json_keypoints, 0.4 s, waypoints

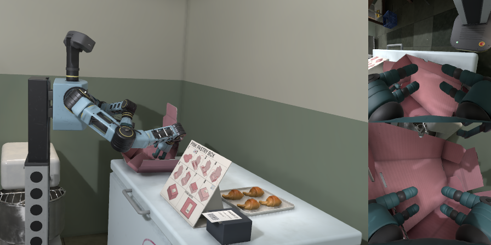R 474 -98 87, -29 69 -66, 29 72 62, 37, tips 18 -27 111, 19 27 111, -19 27 111, -19 -27 111. L 319 41 121, -20 -62 -76, -16 79 -60, 37, tips 19 27 111, 19 -26 111, -19 -26 111, -19 26 111. Base. Camera 27 -2091 612, 28 95 -17, 96 -27 6
{"right": {"points": [509.1, -181.1, 166.9, 465.9, -118.9, 69.6, 482.7, -77.7, 105.2], "thumb": [18.2, -26.7, 111.0], "index": [18.6, 26.5, 110.8], "middle": [-18.6, 26.7, 111.0], "ring": [-18.6, -27.1, 111.4]}, "left": {"points": [343.0, 115.2, 211.6, 314.1, 63.2, 103.6, 323.0, 18.6, 137.6], "thumb": [18.6, 26.6, 111.1], "index": [18.6, -26.3, 111.1], "middle": [-18.6, -26.3, 110.9], "ring": [-18.6, 26.3, 111.0]}, "base": [0.0, 0.0, 0.000]}

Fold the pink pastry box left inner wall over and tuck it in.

{"right": {"points": [510.5, -182.9, 158.8, 466.2, -118.3, 63.5, 483.2, -77.9, 100.0], "index": [18.6, 26.6, 110.7], "middle": [-18.6, 26.4, 110.2], "ring": [-18.6, -35.1, 113.3]}, "left": {"points": [401.8, 117.6, 195.8, 372.9, 65.9, 87.6, 381.8, 21.0, 121.7], "thumb": [18.6, 25.8, 111.1], "index": [18.6, -26.6, 111.2], "middle": [-18.6, -26.5, 111.0], "ring": [-18.6, 26.3, 110.9]}}
